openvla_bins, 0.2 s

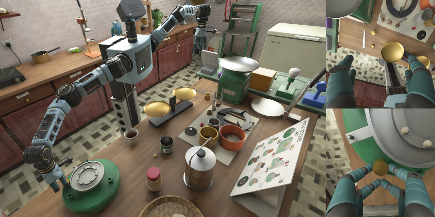R -462 349 789, 5 79 61, 68 42 -60, 26, tips 19 -21 130, 19 22 131, -19 6 126, -19 -6 126. L 240 -388 1130, 5 79 61, -39 58 -72, 112, tips 19 66 131, 19 -66 131, -19 -66 131, -19 66 131. Base. Camera 815, -5 -79 -61

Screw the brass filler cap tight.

126 125 133 133 195 180 24 128 130 128 128 127 127 128 128 128 128 128 128 128 128 128 128 128 128 255 128 128 128 128 128 128 128 128 128 128 128 128 128 128 128
